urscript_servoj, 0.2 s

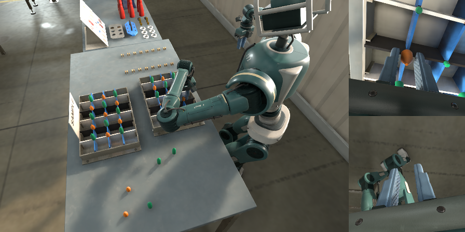R joints 117 97 -105 138 -83 101 64, 267 -358 171, 0 0 -100, -38 -93 0, 24. L joints 68 42 -76 120 -104 97 34, 376 140 75, 1 -1 -100, 65 76 0, 24. Torso joints 410. Base. Camera -28 860 898, 35 -54 -76, -84 -54 0
servoj([2.0473, 1.6978, -1.8299, 2.4039, -1.4470, 1.7578, 1.1140]) # right
rq_move(200) # right
servoj([1.1902, 0.7381, -1.3181, 2.0897, -1.8224, 1.6910, 0.5897]) # left
rq_move(198) # left
set_torso([0.410])
set_base([0.000, 0.000, 0.0000])

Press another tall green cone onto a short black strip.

servoj([1.1985, 0.7459, -1.3129, 2.1047, -1.8068, 1.7063, 0.5975]) # left
rq_move(180) # left
